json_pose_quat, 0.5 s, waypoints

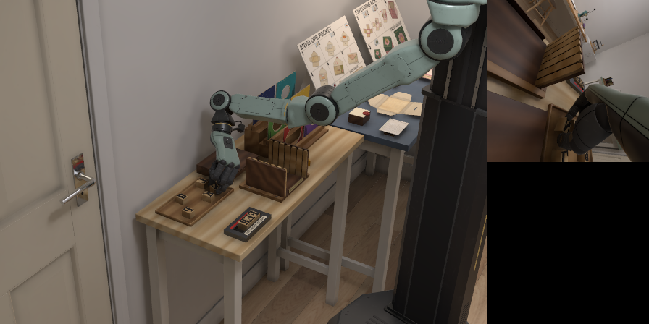R 427 -508 28, 45 -13 -88, 27 96 0, 14, tips 19 33 149, 20 81 151, 8 52 89, -13 48 79. Base. Camera 1650 863 1181, -60 -62 -50, -72 70 1
{"arm": {"position": [0.427, -0.508, 0.028], "rotation": [0.238, 0.132, 0.962, -0.032], "gripper": 0.014, "thumb": [0.019, 0.033, 0.149], "index": [0.020, 0.081, 0.151], "middle": [0.008, 0.052, 0.089], "ring": [-0.013, 0.048, 0.079]}, "base": [0.000, 0.000, 0.000]}

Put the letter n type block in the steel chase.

{"arm": {"position": [0.426, -0.508, 0.043], "gripper": 0.000, "thumb": [0.020, 0.041, 0.147], "index": [0.021, 0.072, 0.148], "middle": [0.008, 0.053, 0.082], "ring": [-0.013, 0.048, 0.074]}}
